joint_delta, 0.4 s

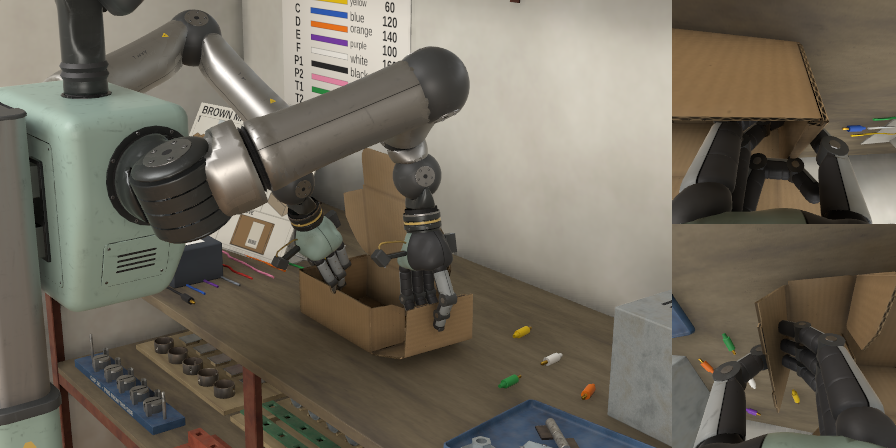R joints 113 22 -123 99 -75 14 75, 531 -188 924, -1 -21 -98, 5 98 -21, 0, tips 0 -13 144, 23 2 146, 0 2 145, -23 2 144. L joints 111 18 -125 114 -63 -18 92, 549 108 898, 43 9 -90, 0 100 10, 5, tips 0 16 148, 23 -6 142, 0 -6 147, -23 25 83. Torso joints 713. Base. Camera -546 -1417 1591, 56 77 -30, 81 -59 -1

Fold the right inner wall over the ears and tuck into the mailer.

R510577517536536501473501t500499500i500501501m500501501r500501500 L485504492491514495487495t500487495i500503499m500507498r500498511 T499 B500500500
